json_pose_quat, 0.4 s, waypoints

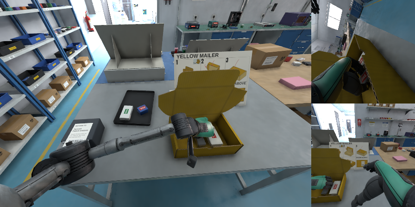R 361 -415 261, 25 56 -79, 97 -20 17, 96, tips 15 -12 123, 21 106 124, 4 106 125, -13 107 122, -28 104 102. L 453 -148 20, 46 0 -89, -15 99 -8, 29, tips 15 -24 124, 21 -68 125, 4 -68 126, -13 -62 122, -27 -64 109. Base. Head 6 35. Camera 145 9 474, 73 8 -67, 10 -99 -1
{"right": {"position": [0.361, -0.415, 0.261], "rotation": [0.137, -0.717, -0.618, -0.293], "gripper": 0.096, "thumb": [0.015, -0.012, 0.123], "index": [0.021, 0.106, 0.124], "middle": [0.004, 0.106, 0.125], "ring": [-0.013, 0.107, 0.122], "little": [-0.028, 0.104, 0.102]}, "left": {"position": [0.453, -0.148, 0.020], "rotation": [0.237, -0.085, 0.968, -0.019], "gripper": 0.029, "thumb": [0.015, -0.024, 0.124], "index": [0.021, -0.068, 0.125], "middle": [0.004, -0.068, 0.126], "ring": [-0.013, -0.062, 0.122], "little": [-0.027, -0.064, 0.109]}, "base": [0.000, 0.000, 0.000], "head": [0.102, 0.608]}

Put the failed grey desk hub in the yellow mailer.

{"left": {"position": [0.453, -0.150, 0.020], "gripper": 0.032, "thumb": [0.015, -0.023, 0.124], "index": [0.021, -0.070, 0.125], "middle": [0.004, -0.069, 0.126], "ring": [-0.013, -0.064, 0.122], "little": [-0.027, -0.066, 0.109]}, "head": [0.104, 0.608]}
